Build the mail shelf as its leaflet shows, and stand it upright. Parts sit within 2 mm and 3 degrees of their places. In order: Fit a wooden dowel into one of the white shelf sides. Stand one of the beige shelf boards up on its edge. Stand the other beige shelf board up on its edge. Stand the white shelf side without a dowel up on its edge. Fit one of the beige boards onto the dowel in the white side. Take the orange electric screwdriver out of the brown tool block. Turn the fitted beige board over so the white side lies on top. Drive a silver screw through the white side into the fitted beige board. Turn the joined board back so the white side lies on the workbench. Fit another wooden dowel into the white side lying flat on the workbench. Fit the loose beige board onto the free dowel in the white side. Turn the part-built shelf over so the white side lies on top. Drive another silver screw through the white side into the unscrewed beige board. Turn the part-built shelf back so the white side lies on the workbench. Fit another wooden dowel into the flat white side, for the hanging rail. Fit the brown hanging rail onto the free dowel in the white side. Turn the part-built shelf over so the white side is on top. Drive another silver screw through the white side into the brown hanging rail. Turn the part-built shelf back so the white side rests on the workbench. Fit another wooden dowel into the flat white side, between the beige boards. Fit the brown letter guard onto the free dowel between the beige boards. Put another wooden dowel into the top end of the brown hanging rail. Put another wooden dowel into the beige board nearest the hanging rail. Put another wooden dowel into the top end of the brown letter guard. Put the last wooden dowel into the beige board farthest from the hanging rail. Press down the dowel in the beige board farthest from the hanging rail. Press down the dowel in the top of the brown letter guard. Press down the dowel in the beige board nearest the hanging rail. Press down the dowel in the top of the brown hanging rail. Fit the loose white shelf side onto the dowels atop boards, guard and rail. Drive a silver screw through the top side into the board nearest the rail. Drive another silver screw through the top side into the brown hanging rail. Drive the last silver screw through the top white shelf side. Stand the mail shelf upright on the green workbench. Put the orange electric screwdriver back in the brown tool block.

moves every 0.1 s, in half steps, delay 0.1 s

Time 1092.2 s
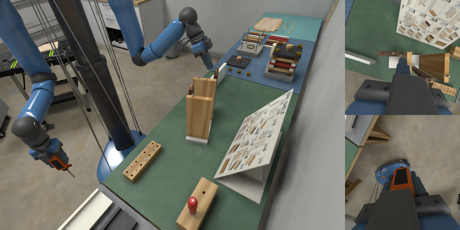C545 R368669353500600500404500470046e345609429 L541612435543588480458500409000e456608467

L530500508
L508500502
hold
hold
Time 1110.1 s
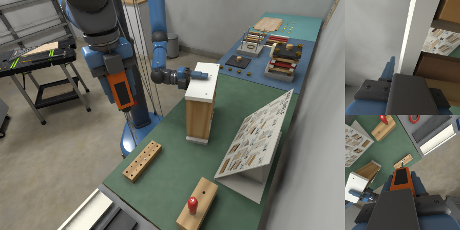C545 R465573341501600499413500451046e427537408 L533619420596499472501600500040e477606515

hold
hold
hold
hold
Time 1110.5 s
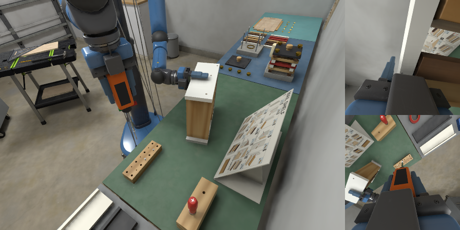C545 R465573340501600499413500451046e427537408 L534619420596499472501600500040e477606515

L466500510
L433502519
L416502525
L413498526498500503500
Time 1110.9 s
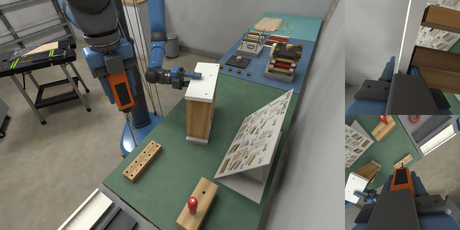C545 R465574340500600499413500451046e427537408 L524619422596499472501600500040e476607517

L427494513493498517500
L452488495487494534500
R500498500 L477482475482490550500
L495480465479490560460
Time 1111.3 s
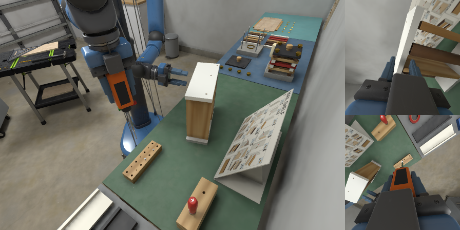C545 R464573341501600499413500451046e427537408 L510617423595515474482598493040e472607517

L500478461479492564500
L498478460479494564500
L501476459479494564500
L505476456477494563500
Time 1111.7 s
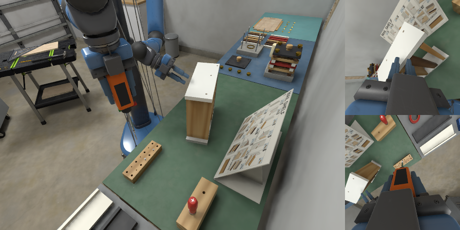C545 R465574340501600499413500451046e427537408 L510613414580555474440576476012e473604507

L511480453478494561500
L518484450480494562500
L528492449480494562500
L534498450479494560500
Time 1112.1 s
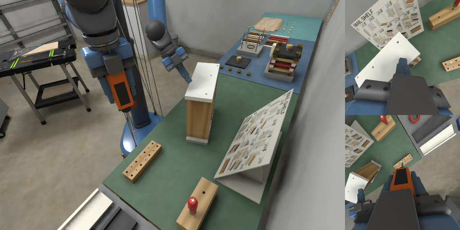C545 R464573340501600499413500451046e427537408 L513609403548581466414535462000e479598495

L530502460482496550500
L521504473488498537500
L510502487493498519500
hold
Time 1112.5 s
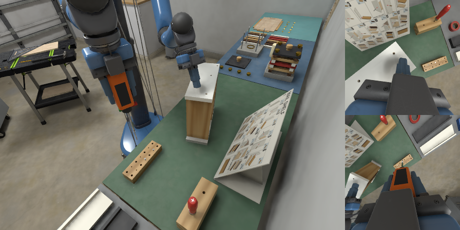C545 R465574340500600499413500451046e427537408 L520610395520588458410500457000e489594489

hold
hold
hold
hold
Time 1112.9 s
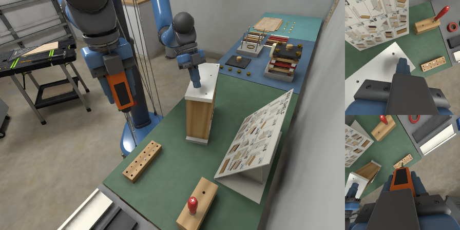C545 R464574340501600499413500451046e427537408 L519609395520588457410500457000e490594489

L500514500
L500530500500502500500
L500532500
L500526500
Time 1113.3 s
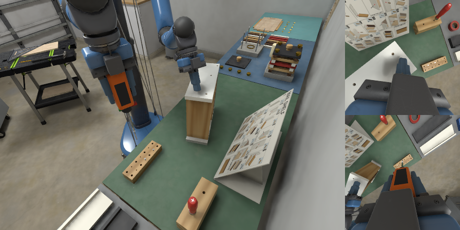C545 R465574340501600499413500451046e427537408 L520613394520588457409500458000e490594490

L499526502
L501530503
L501540503
L501548503
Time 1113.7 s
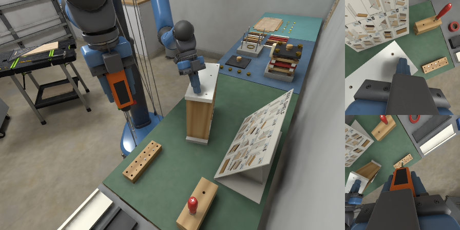C545 R464573341501600499413500451046e427537408 L520615394520587455409500458000e489595491

L501548503
L501548503508500502500
hold
hold
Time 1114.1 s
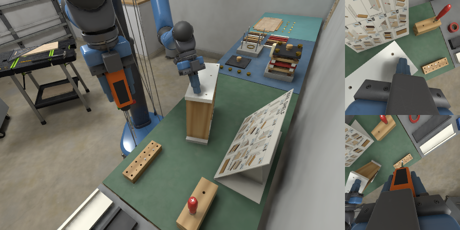C545 R464573342501600499413500451046e427537408 L520616394521586454409500458000e489595492

hold
L501520503
L501496505
L508476518
L516460540
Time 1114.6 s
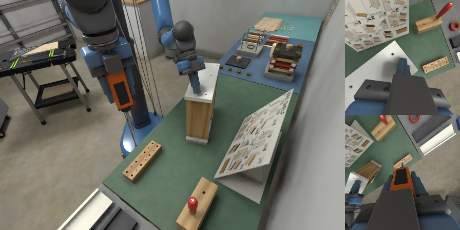C545 R464574340501600499413500451046e427538408 L519616395520588457409500458000e489595491

L527470573
L536486600
L540494609
L544498607
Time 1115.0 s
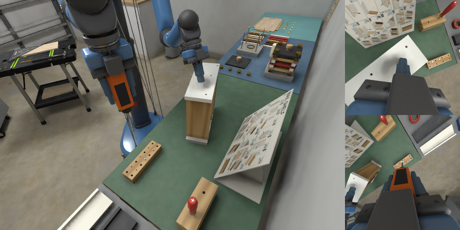C545 R465573340501600499413500451046e427537408 L526610409520588457409500458000e491599499

L545502601
L543502597
L532508576
L520516553
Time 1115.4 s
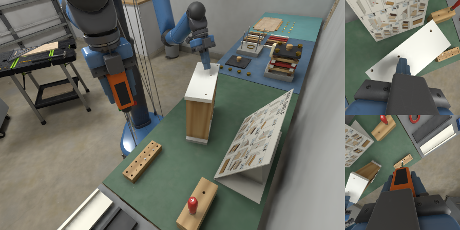C545 R465573341501600499413500451046e427537408 L534610429520588457409500458000e491605513

L509522528
L501528510
L500532500
L501530498
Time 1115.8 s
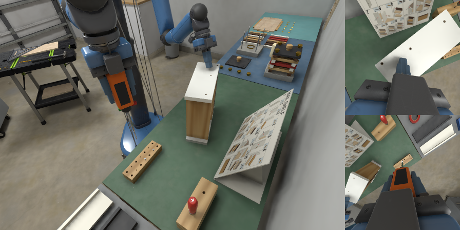C545 R465573341501600499413500451046e427537408 L538615439520588457409500458000e489606520

L501536498
L501546498
L501546498
L501546498
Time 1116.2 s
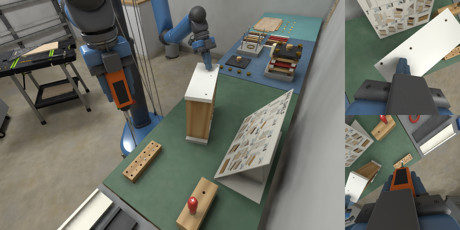C545 R464573341501600499413500451046e427537408 L538616439522587455409501458000e488607521

hold
hold
hold
L501548498
L501550498
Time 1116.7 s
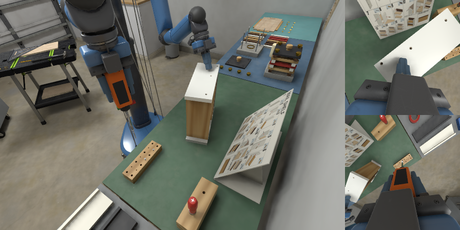C545 R464573341501600499413500451046e427537408 L538616439522586455409501458000e488607522

L501552498
L501554498
hold
hold
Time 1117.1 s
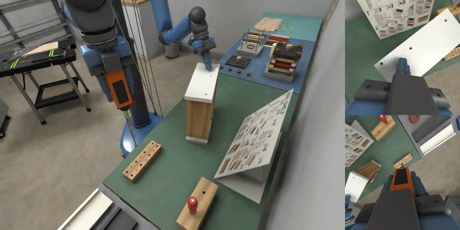C545 R463573341501600499413500451046e427537408 L538616439522586454409501458000e488607522

hold
L501526498
L499500497509500505500
L492476498510502499500
L478456501513508489500
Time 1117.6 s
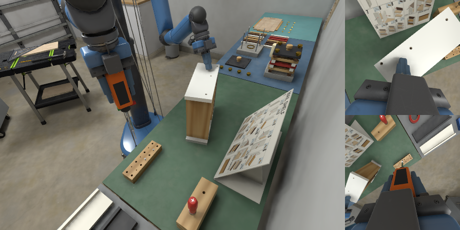C545 R464573341501600499413500451046e427538408 L538616439521587456409501458000e489607521

L454464510524516475500
L433484516534522462540
L426502515540528459540
L431512511542530460540
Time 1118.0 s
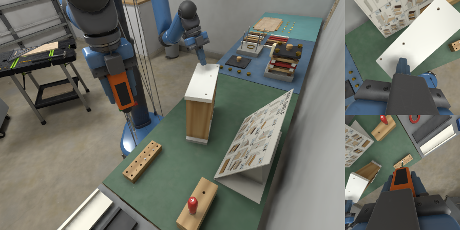C545 R465573340500600499413500451046e427537408 L532610439530590467407519467000e486606516

L440524507543532462540
L450532506545532463532
L460536505545530463500
L467538504543530462500
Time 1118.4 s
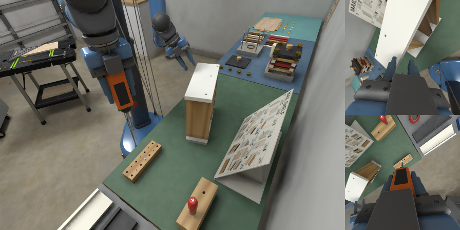C545 R465574340501600499413500451046e427537408 L515614442555583488417556506041e478607517

L476540502543530462500
L482544499543530462500
L490546497543528462500
L499546495543528462500
